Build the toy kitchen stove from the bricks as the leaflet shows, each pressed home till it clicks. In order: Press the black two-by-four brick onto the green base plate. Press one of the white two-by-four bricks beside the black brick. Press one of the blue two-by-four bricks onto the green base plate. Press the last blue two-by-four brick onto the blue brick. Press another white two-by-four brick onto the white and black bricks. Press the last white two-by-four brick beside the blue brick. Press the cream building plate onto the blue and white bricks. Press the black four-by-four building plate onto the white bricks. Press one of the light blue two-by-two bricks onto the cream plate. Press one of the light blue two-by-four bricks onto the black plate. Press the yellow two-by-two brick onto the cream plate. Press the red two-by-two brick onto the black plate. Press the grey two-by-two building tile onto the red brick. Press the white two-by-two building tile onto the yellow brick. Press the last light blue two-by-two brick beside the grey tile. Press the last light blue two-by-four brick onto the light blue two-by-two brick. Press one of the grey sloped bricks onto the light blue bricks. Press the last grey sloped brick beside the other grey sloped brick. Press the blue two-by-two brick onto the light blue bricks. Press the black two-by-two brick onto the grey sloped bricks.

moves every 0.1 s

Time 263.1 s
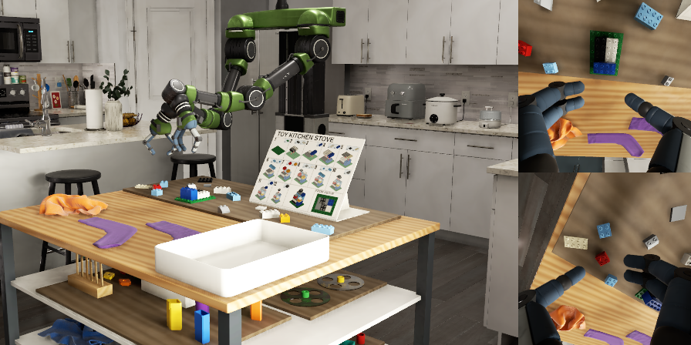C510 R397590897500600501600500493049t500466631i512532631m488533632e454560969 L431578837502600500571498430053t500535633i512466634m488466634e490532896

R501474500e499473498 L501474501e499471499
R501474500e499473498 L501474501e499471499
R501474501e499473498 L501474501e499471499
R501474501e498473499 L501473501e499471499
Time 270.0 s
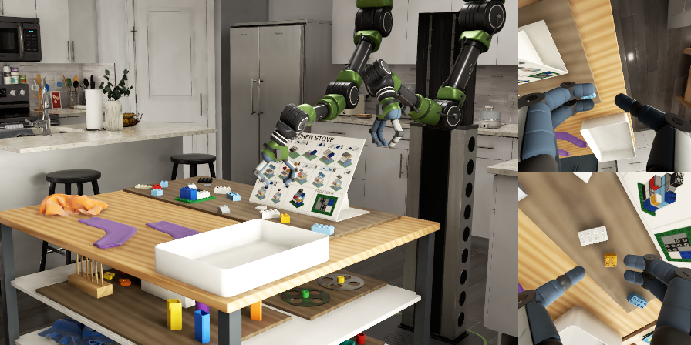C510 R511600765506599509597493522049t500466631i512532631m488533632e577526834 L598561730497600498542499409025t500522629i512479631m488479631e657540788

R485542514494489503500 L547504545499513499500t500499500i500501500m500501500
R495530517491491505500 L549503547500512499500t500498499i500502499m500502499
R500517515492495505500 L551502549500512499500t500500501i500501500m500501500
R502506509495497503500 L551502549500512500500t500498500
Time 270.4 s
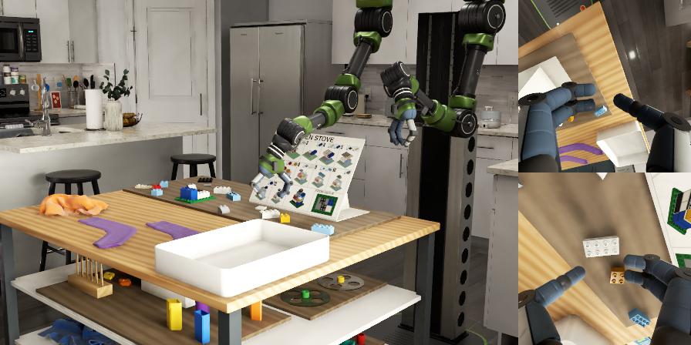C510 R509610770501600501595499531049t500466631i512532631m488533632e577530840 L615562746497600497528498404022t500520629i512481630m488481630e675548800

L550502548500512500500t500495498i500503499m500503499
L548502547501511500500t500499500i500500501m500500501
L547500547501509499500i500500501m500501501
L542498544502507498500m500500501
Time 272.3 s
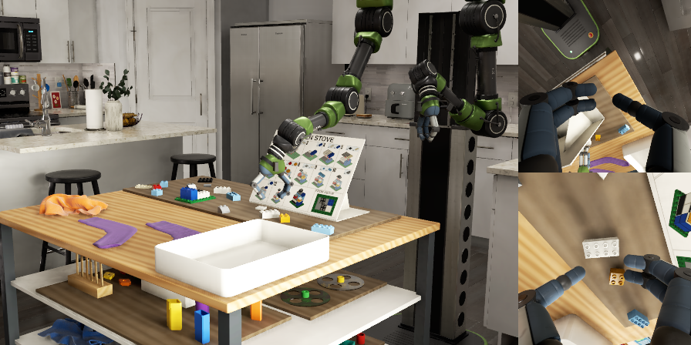C510 R509610770500600500595500532049t500466631i512532631m488533632e577531841 L640561772500600500512500401020t500519629i512482631m488482631e707550816

R498510505
R496520507
R496525507
R498523504
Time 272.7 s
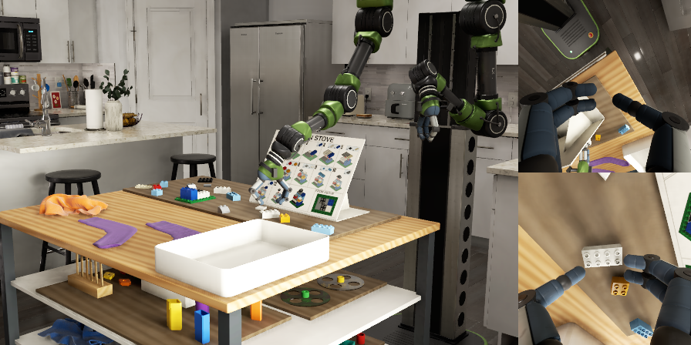C510 R507617772500600500595500532049t500466631i512532631m488533632e576530840 L640561772500600500512500401020t500519629i512482631m488482631e707550816

R500518502
R501513501
R501507501
R501503501
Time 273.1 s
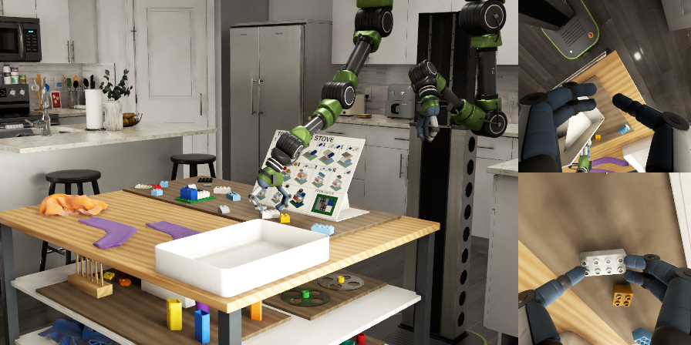C510 R507622772500600500595500532049t500466631i512532631m488533632e573526837 L640561772500600500512500401020t500519629i512482631m488482631e707550816

hold
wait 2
R501499501t500504499i500496499m500496499
Rt500505499
Ri500496499m500496499
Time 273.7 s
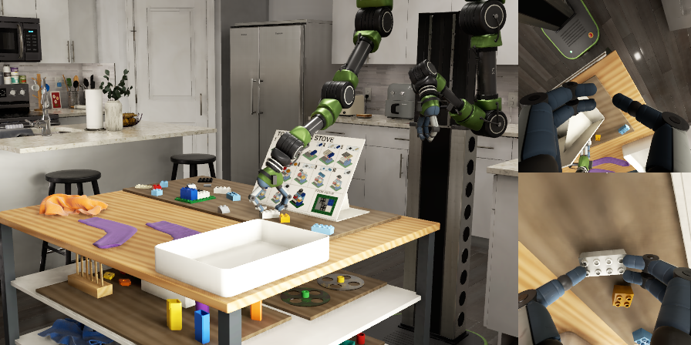C510 R507622772500600500595500532045t500468630i512530631m488530631e573526837 L640561772500600500512500401020t500519629i512482631m488482631e707550816

Rt500504499i500500499
Rt500502499i500499499m500498499
Rt500506497i500496498m500496498
Rt500509496i500493498m500493497
Rt500510496m500492497
hold
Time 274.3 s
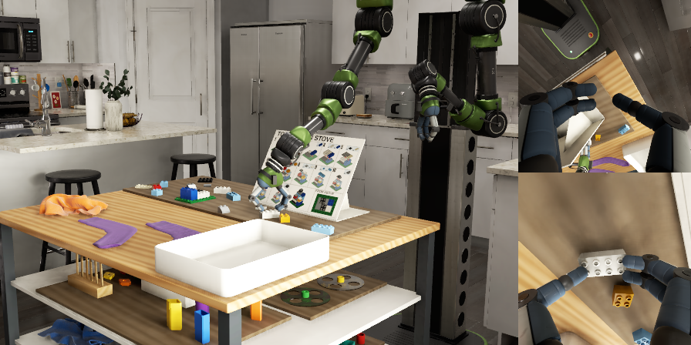C510 R507622772500600500595500532044t500470630i512530630m488530631e573526837 L640561772500600500512500401020t500519629i512482631m488482631e707550816

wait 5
R501498502
hold
hold
hold
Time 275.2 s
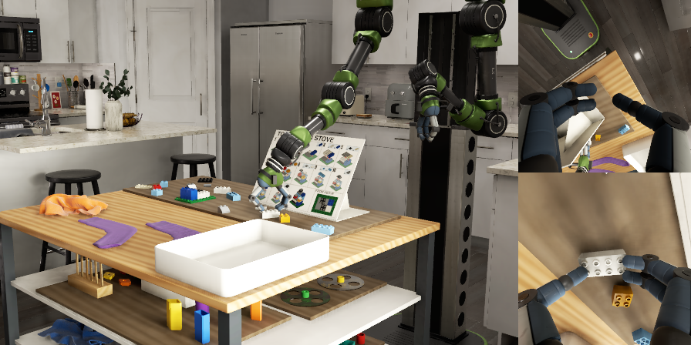C510 R507622772500600500595500532044t500470630i512530630m488530631e573526837 L640561772500600500512500401020t500519629i512482631m488482631e707550816

R501496501
R501493501
R501489501
R501485501
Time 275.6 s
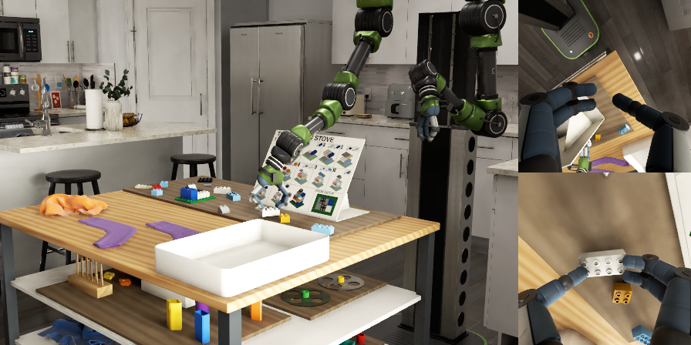C510 R507620772500600500595500532044t500470630i512530630m488530631e574528838 L640561772500600500512500401020t500519629i512482631m488482631e707550816

R501479502
R501471501
R501460501500501500500
R501450500500503499500
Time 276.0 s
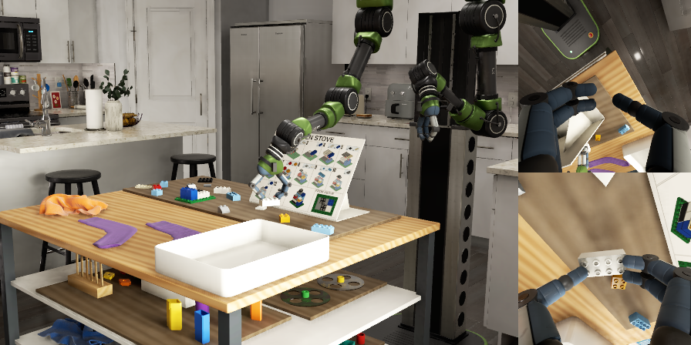C510 R507609772500600500595500532044t500470630i512530630m488530631e577532842 L640561772500600500512500401020t500519629i512482631m488482631e707550816

R501440498503507498500
R500435496505513496500
R502440496506521496500
R504450499505528497500
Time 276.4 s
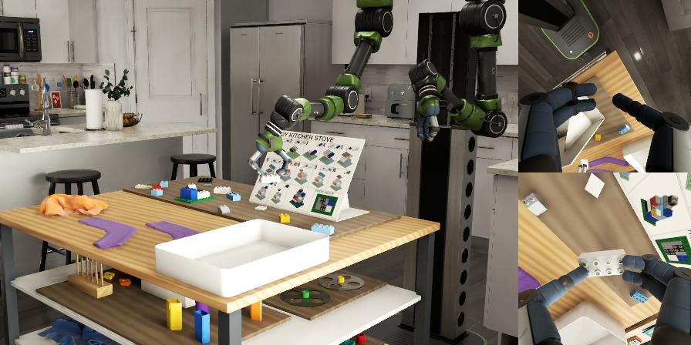C510 R508589771504600504599495515044t500470630i512530630m488530631e577530840 L640561772500600500512500401020t500519629i512482631m488482631e707550816

R509462505501532501500
R513470510498533504500
R515475514497533505500
R515477514498534504500
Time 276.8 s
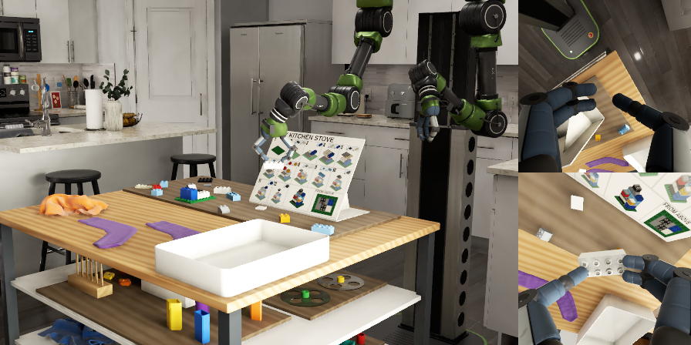C510 R512578774502600501597499476044t500470630i512530630m488530631e578530839 L640561772500600500512500401020t500519629i512482631m488482631e707550816

R514478513499534502500
R513479511500534501500
R511482510500530501500
R509485508500524500500
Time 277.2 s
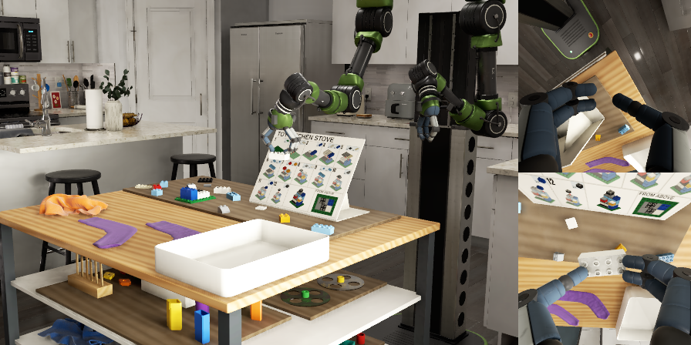C510 R516572777500600500581500441044t500470630i512530630m488530631e579530838 L640561772500600500512500401020t500519629i512482631m488482631e707550816

R507489507500517500500
R505492505500510500500
R503496503501505500500
hold
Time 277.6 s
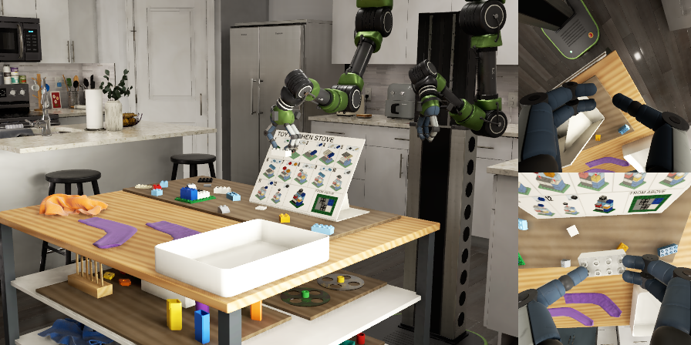C510 R517569779500600500573500432044t500470630i512530630m488530631e579529837 L640561772500600500512500401020t500519629i512482631m488482631e707550816

hold
hold
hold
hold
B500495500
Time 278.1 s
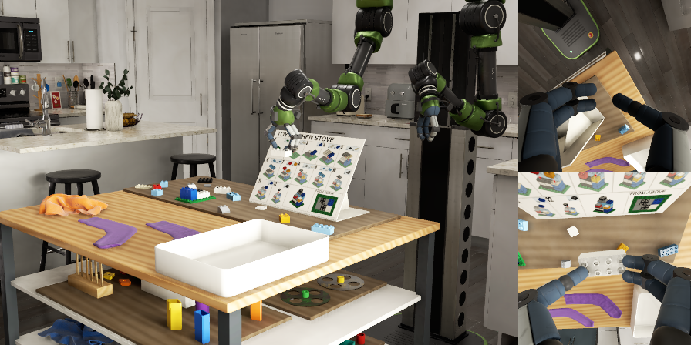C510 R517569779500600500573501432044t500470630i512530630m488530631e579529836 L640561772500600500512500401020t500519629i512482631m488482631e707550816

B500487500
B501477499
B501467499
B501458498
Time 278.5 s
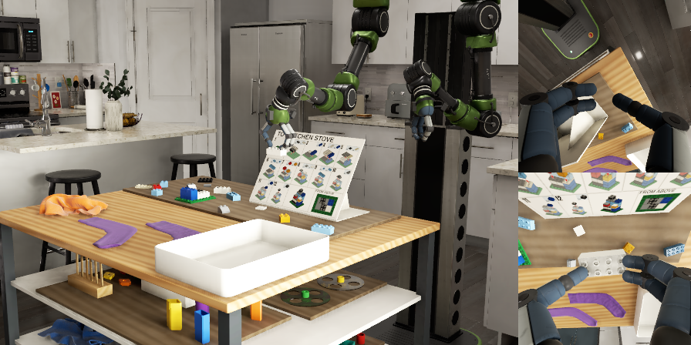C510 R512569784499600501573501432044t500470630i512530630m488530631e572529842 L635561777499600500512500401020t500519629i512482631m488482631e701550822

B501451498
B501445498
B501440499
B501436498
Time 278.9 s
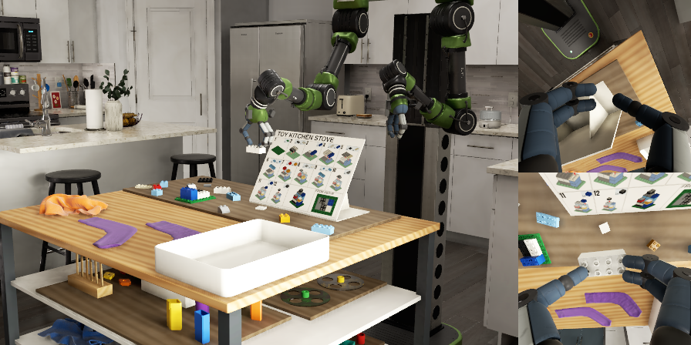C510 R493570801500600501572501431044t500470630i512530630m488530631e555529858 L616561793500600500511500401020t500519629i512482631m488482631e684550837

B501434498
B501433497
B501433498
B501434498
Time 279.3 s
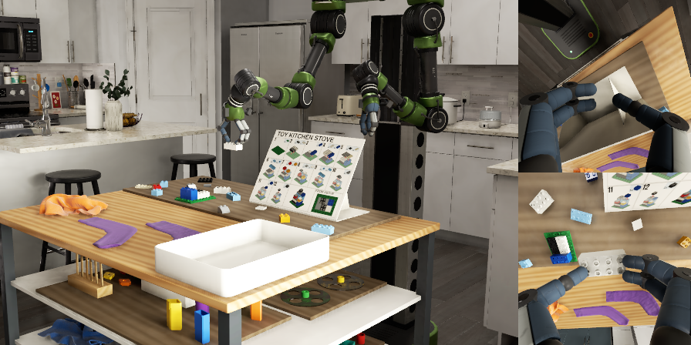C510 R472569821500600500572501431044t500470630i512530630m488530631e534529878 L595561813500600500511500401020t500519629i512482631m488482631e663550856

B501437498
B501442498
B501448498
B501454498
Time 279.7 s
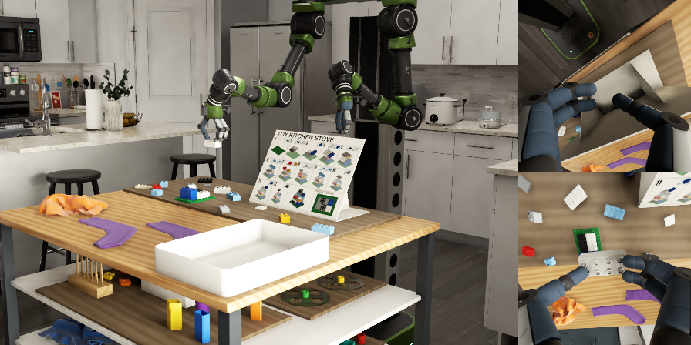C510 R453570839500600500572500430044t500470630i512530630m488530631e516529895 L575561830500600500510500401020t500519629i512482631m488482631e644550873

B501462498
B501471499
B500480500
B500490500
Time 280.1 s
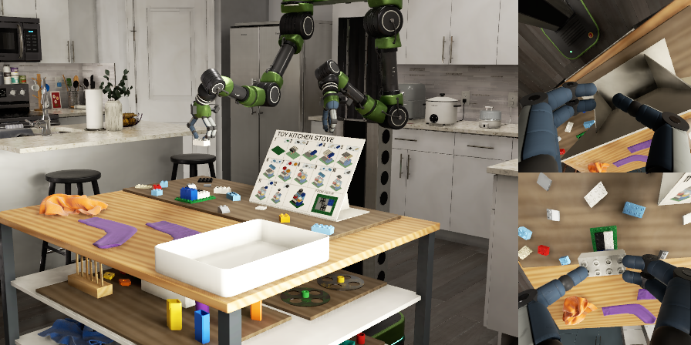C510 R443570848500600500571500430044t500470630i512530630m488530631e506529904 L565561839500600500510500400020t500519629i512482631m488482631e634550882

hold
hold
hold
hold
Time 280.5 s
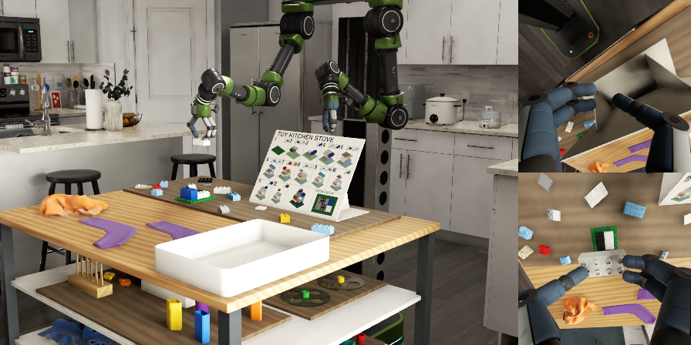C510 R443569848500600501571501430044t500470630i512530630m488530631e506529905 L566561839500600500510500401020t500519629i512482631m488482631e634550882

R499500503
hold
hold
hold
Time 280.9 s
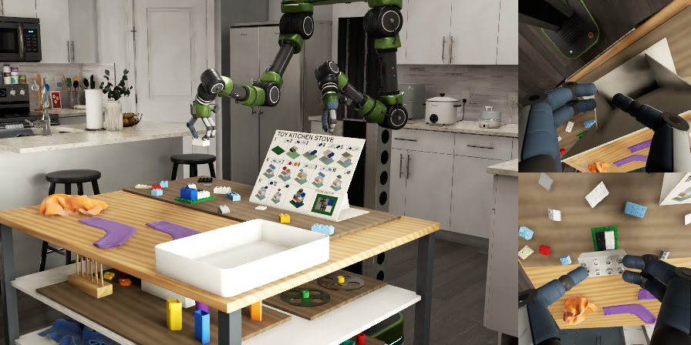C510 R443570849500600500571500430044t500470630i512530630m488530631e506529905 L565561839500600500510500400020t500519629i512482631m488482631e634550882

hold
hold
R501501501 L501501501
R500506501e499506499 L500506501e499507500
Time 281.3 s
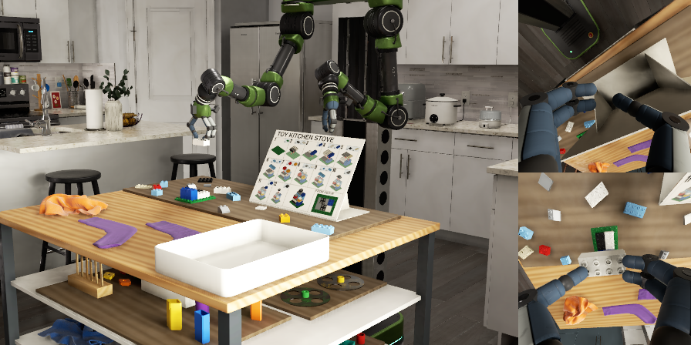C510 R443570848500600500571501430044t500470630i512530630m488530631e506529905 L566561839500600500510500400020t500519629i512482631m488482631e634550882

R500513502e499513499 L500513501e498515500
R501521501e499521499 L501522501e499522500
R501527501e500525499 L501528501e501525500
R501530500e500526500 L501531501e502526501
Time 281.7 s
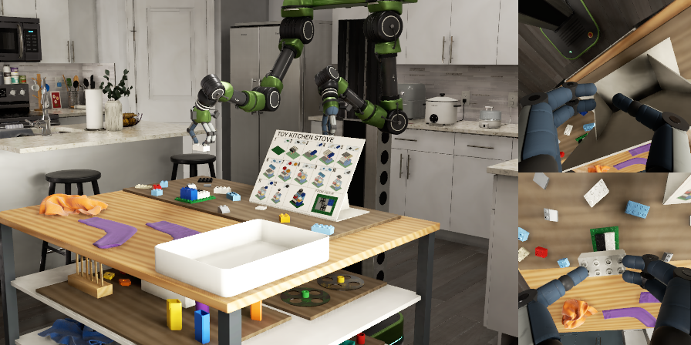C510 R443576848500600500571500430044t500470630i512530630m488530631e506535905 L566568839500600500510500400020t500519629i512482631m488482631e634556882

R501530501e500526500 L501530501e501526501
R501528501e499525500 L501528501e500526500
R501525501e499525499 L500525501e498526500
R500524501e499525499 L500524501e498526499
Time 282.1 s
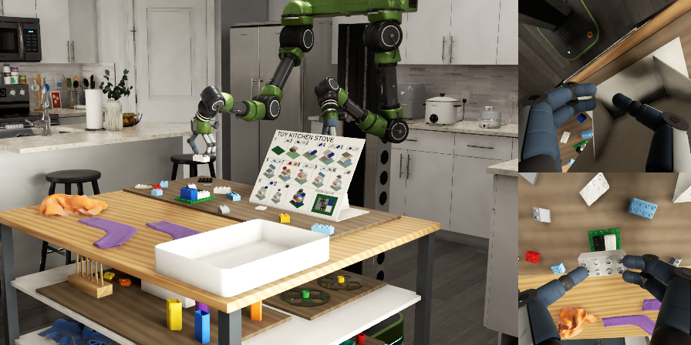C510 R443586848500600501571501430044t500470630i512530630m488530631e506544905 L566578839500600500510500401020t500519629i512482631m488482631e635565882

R500524501e499525499 L500524501e498526499
R500525501e499525499 L501525501e498526500
R501526501e499525499 L501526501e499526500
R501524501e499525499 L501525501e498526500
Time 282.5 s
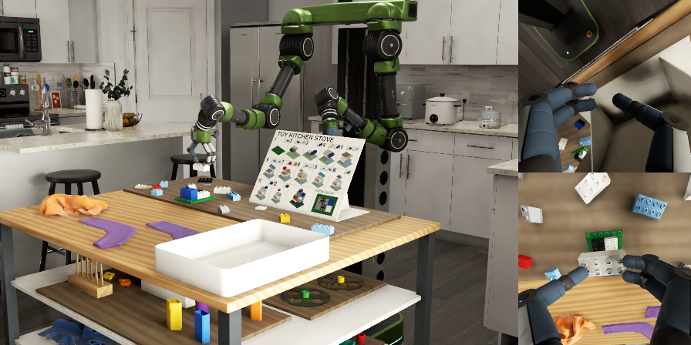C510 R443595848500600501571500430044t500470630i512530630m488530631e506553905 L566587839500600500510500400020t500519629i512482631m488482631e635574882

R501524501e499525499 L501525501e498526500
R501524501e499525499 L500525501e498526499
R501524501e499525499 L500524501e498526499
R501520501e499524499 L500520501e495526498
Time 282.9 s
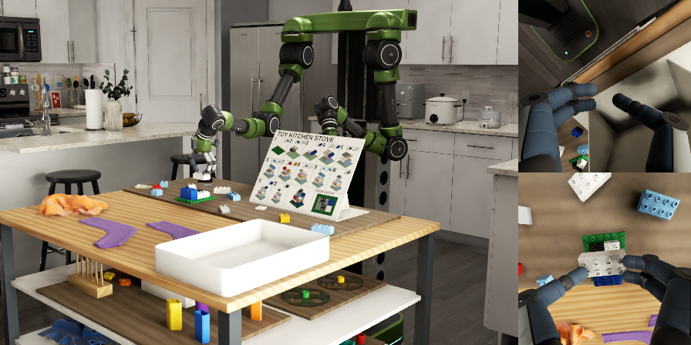C510 R443604848500600500571500430044t500470630i512530630m488530631e506562905 L566596839500600500510500400020t500519629i512482631m488482631e635583882

R501513501e499518498 L501513501e495521498
Rm500491496
hold
hold
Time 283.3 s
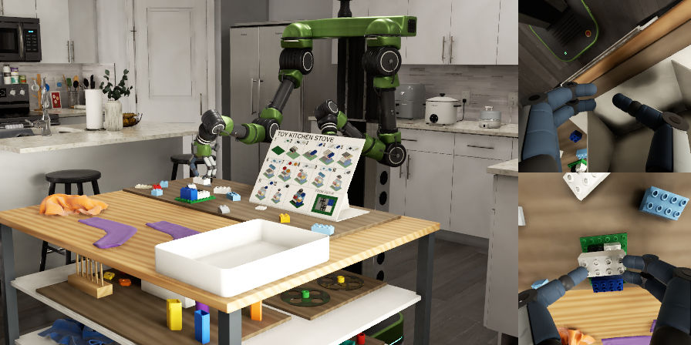C510 R443607848500600501571501430044t500469630i512530630m488530631e506567905 L566599839500600500510500400020t500519629i512482631m488482631e634588882

hold
hold
R500510499501500499500
R499519497
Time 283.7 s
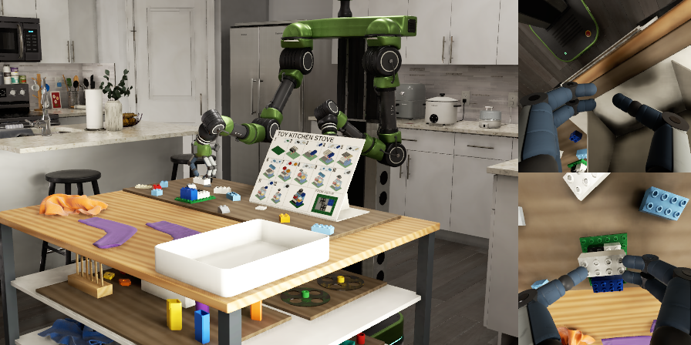C510 R443608848500600501571501430044t500469630i512530630m488530631e506567905 L566599839500600500510500400020t500519629i512482631m488482631e634588882

R499521497501500499500
R499516498501500499500
R500510500
R501507501
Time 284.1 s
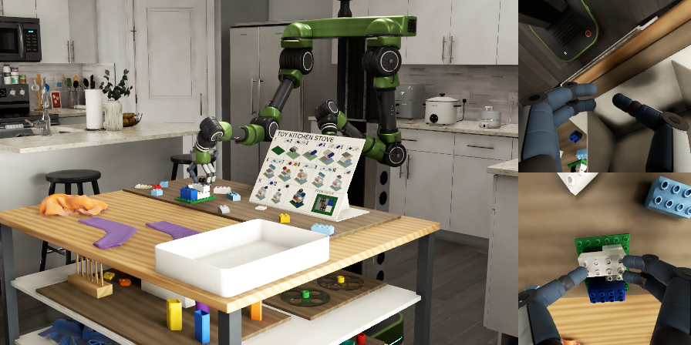C510 R442614847502600502571501430044t500469630i512530630m488530631e505565904 L566599839500600500510500400020t500519629i512482631m488482631e634588882

R502507502
R502509502
R502513502
R503516503
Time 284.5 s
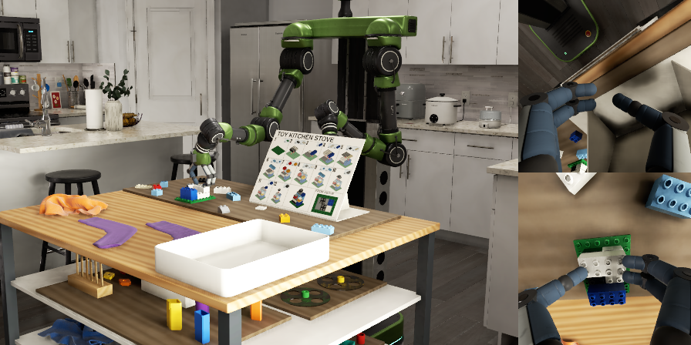C510 R442615847501600502571501430044t500469629i512530630m488530630e505565904 L566599839500600500510500400020t500519629i512482631m488482631e634588882

R503517503
R503517504i500493499m500493499
R503517504500500499500
hold
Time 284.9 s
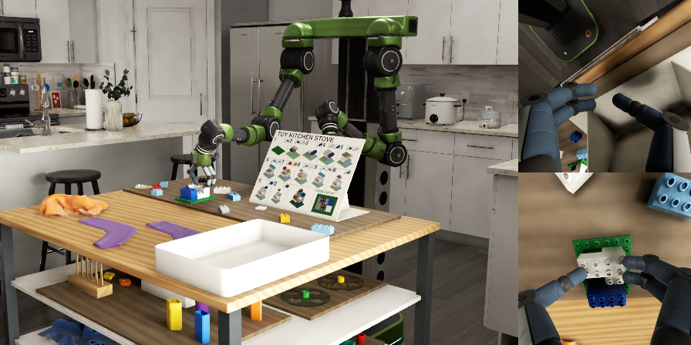C510 R443616847500600502571501430044t500469628i512530629m488530629e505566904 L566599839500600500510500400020t500519629i512482631m488482631e634588882

hold
R502510503t500508499i500494500m500494500
R501505502t500503500i500498500m500498500
R500501501t500499501i500501500m500501500
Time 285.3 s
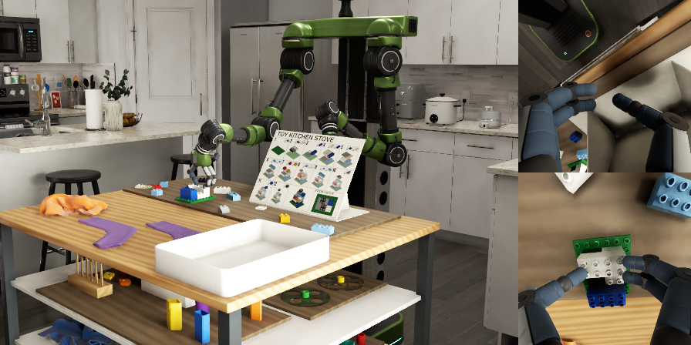C510 R443616847500600502571501430044t500469628i512530629m488530630e505566904 L566599839500600500510500400020t500519629i512482631m488482631e634588882

R500498501t500498503i500502502m500502502
R500495501t500497504i500503503m500503503
R501491501i500502503
R501484501
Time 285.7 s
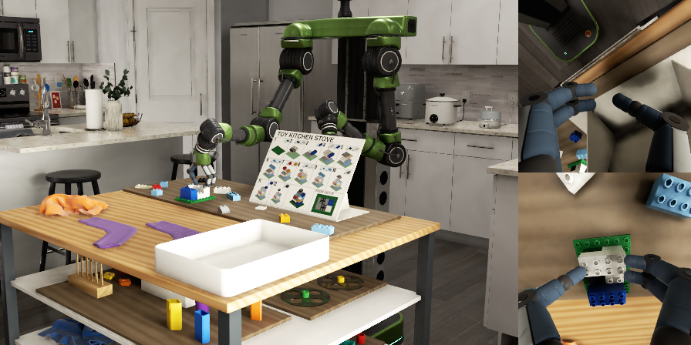C510 R442615847501600502571501430049t500466631i512533632m488533632e505566904 L566599839500600500510500400020t500519629i512482631m488482631e634588882

R501477502500499500500t500501498i500499499m500499499
R504476508499493501500t500501498i500500499m500499499
R509479515498487501500t500500499
R519490527498481501500i500501500m500501500
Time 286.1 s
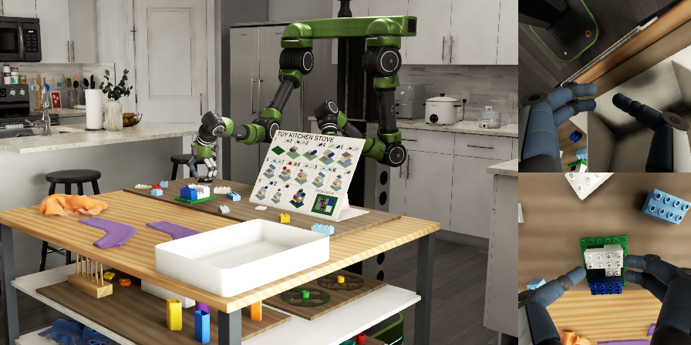C510 R443608849500600501576500435048t500467630i512532631m488532631e507568906 L566599839500600500510500400020t500519629i512482631m488482631e634588882

R527499537499477500500i500500501
R534506544500475500500i500500501
R535509545500475500500
R533509541500478500500
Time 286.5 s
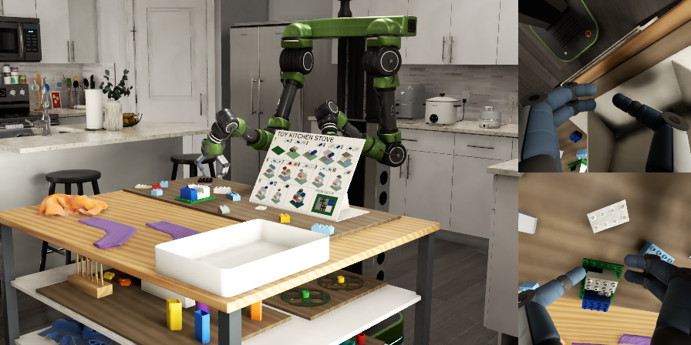C510 R454608862500600500591500458049t500466630i512533632m488533631e518580921 L566599839500600500510500400020t500519629i512482631m488482631e634588882

R527508534500482500500
R519505523500487500500
R512503514500492500500
R506501507
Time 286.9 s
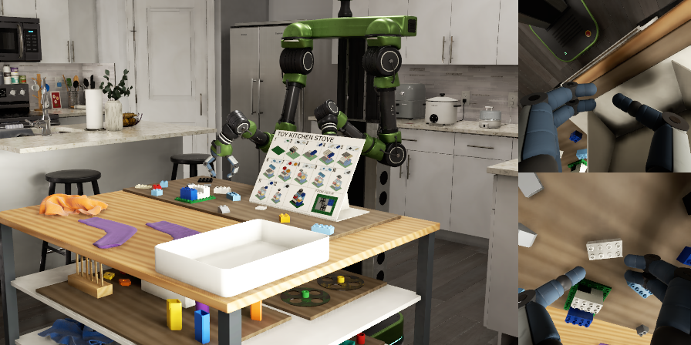C510 R461611871500600500597500475049t500466630i512533632m488533631e526585933 L566599839500600500510500400020t500519629i512482631m488482631e634588882

hold
hold
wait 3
R500500500
hold
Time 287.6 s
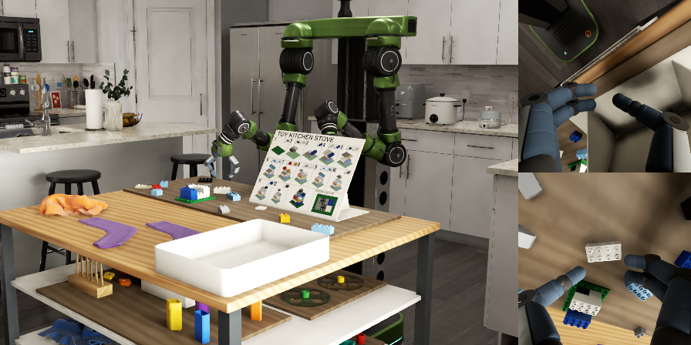C510 R462611872500600500597500476049t500466630i512533632m488533631e526586933 L566599839500600500510500400020t500519629i512482631m488482631e634588882

hold
hold
R502509502
R503518502
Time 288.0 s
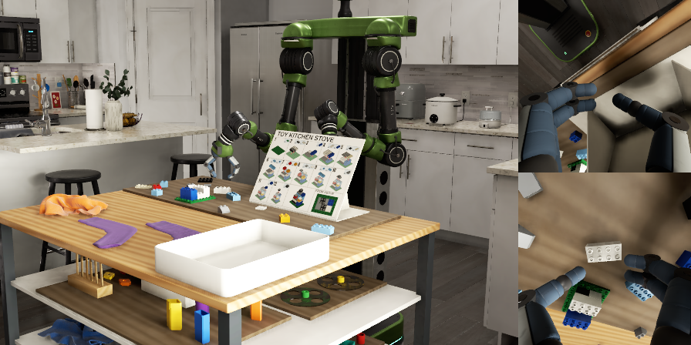C510 R462612872500600500597500476049t500466630i512533632m488533631e527586934 L566599839500600500510500400020t500519629i512482631m488482631e634588882

R503524502
R502523501
R501519501
R501514501500499500500
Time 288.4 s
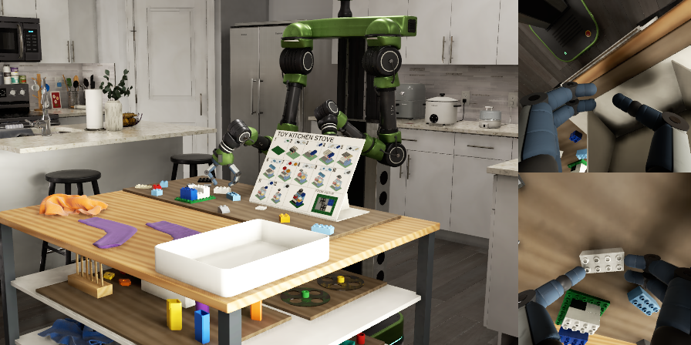C510 R462620872500600500597500476049t500466630i512533632m488533631e528586936 L566599839500600500510500400020t500519629i512482631m488482631e634588882

R501508501
R500504501
hold
hold
hold
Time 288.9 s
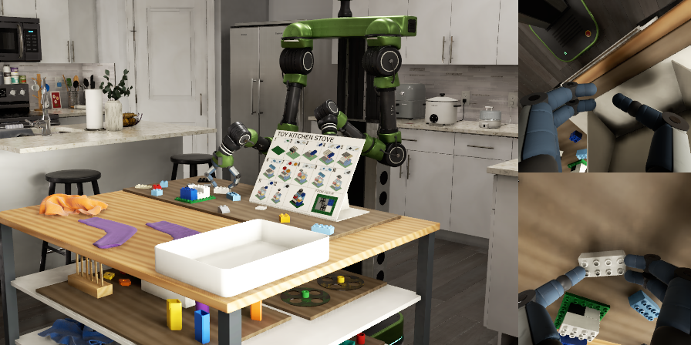C510 R462622872500600500597500477049t500466630i512533632m488533631e529586936 L566599839500600500510500400020t500519629i512482631m488482631e634588882

Rt500505499i500495499m500495499
hold
Rm500495499
Rt500503500i500499499m500498500
Rt500504498i500497498m500497499
Rt500508496i500494497m500495498
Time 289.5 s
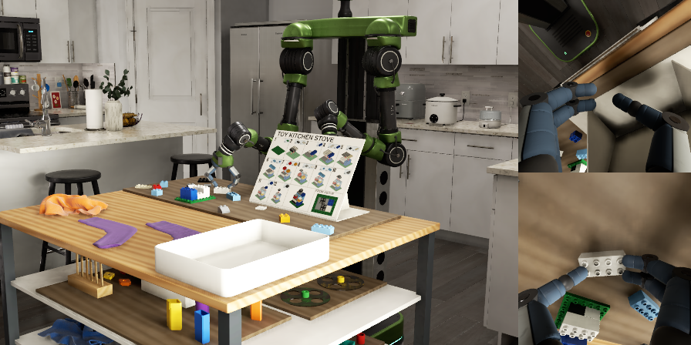C510 R462622872500600500597500477044t500469630i512530631m488530631e529586936 L566599839500600500510500400020t500519629i512482631m488482631e634588882

Rt500510495i500492497m500493497
hold
Rt500510496
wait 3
R501496500
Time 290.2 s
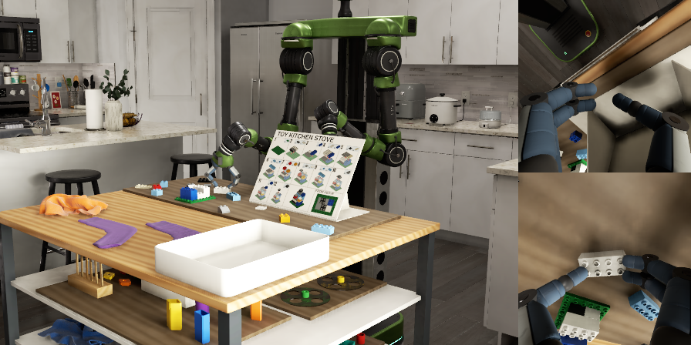C510 R462622872500600500597500477044t500469629i512530631m488530631e529586936 L566599839500600500510500400020t500519629i512482631m488482631e634588882

R501493500
R501489500
R501486501
R501480501
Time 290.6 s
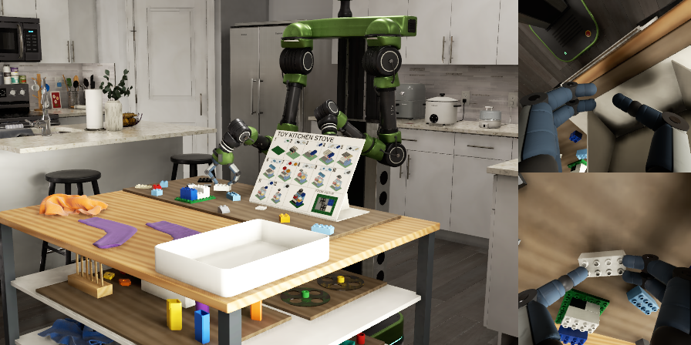C510 R462618872500600500597500477044t500469629i512530631m488530631e528586936 L566599839500600500510500400020t500519629i512482631m488482631e634588882

R499474499500502500500
R491469489500507500500
R481469476500513499500
R470471462501519499500
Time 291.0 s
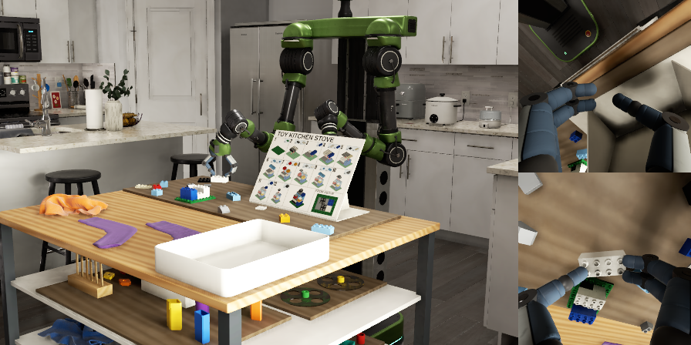C510 R458608867500600500595500468044t500469629i512530631m488530631e524584930 L566599839500600500510500400020t500519629i512482631m488482631e634588882

R463474453501524500500
R458481448501526500500
R458490448500526501500
R464503455499522501500 L501499501
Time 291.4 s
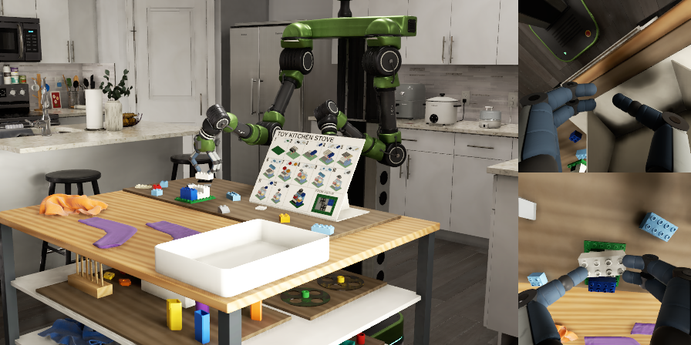C510 R444603850501600501581500441044t500469629i512530631m488530631e509571909 L566599839500600500510500400020t500519629i512482631m488482631e634588882

R472512466499517501500
R482515479499511501500
R489511488499506501500
R495506495
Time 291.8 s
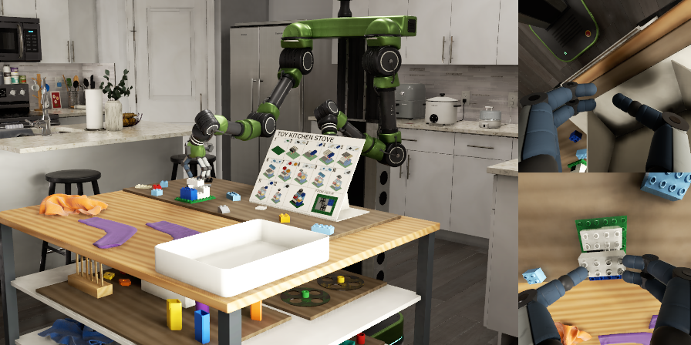C510 R437608842500600500573500431044t500469629i512530631m488530631e501560899 L566599839500600500510500400020t500519629i512482631m488482631e634588882

hold
hold
hold
R501503501
R501506501500500499500
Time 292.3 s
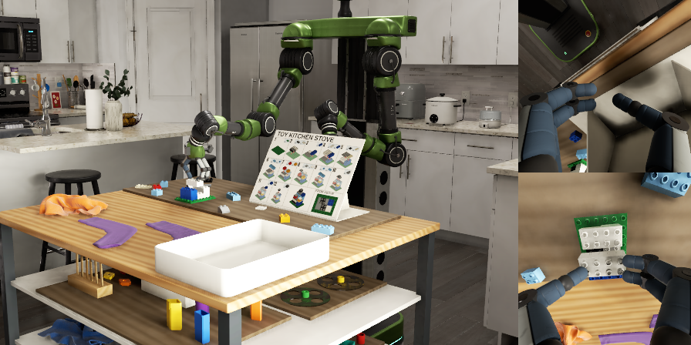C510 R437608842500600500572500431044t500469629i512530631m488530631e501560899 L566599839500600500510500400020t500519629i512482631m488482631e634588882

R502510501
R501512501
R501513501
R501512501
